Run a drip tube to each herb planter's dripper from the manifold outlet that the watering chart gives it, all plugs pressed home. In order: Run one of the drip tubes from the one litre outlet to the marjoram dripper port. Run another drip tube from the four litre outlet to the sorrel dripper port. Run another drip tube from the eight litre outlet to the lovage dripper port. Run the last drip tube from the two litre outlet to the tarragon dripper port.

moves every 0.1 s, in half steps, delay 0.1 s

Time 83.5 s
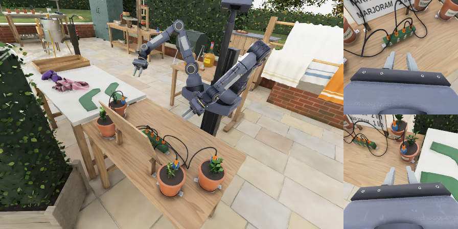C535 R440621545478570432405500531032e514538610 L530645449432571482475501597031e619542470

hold
hold
hold
hold
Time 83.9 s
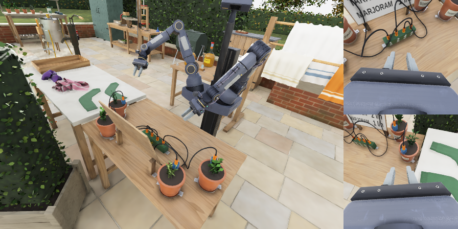C535 R440621545478570432405500531032e514538610 L530645449432571482475501597031e619542470

hold
hold
hold
hold
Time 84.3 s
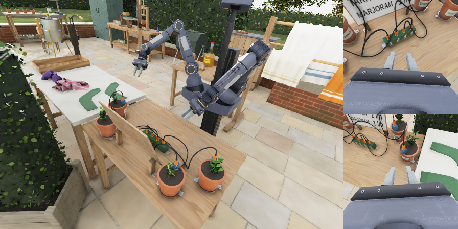C535 R440621545478570432405500531032e514538610 L530645449432571482475501597031e619542470

done
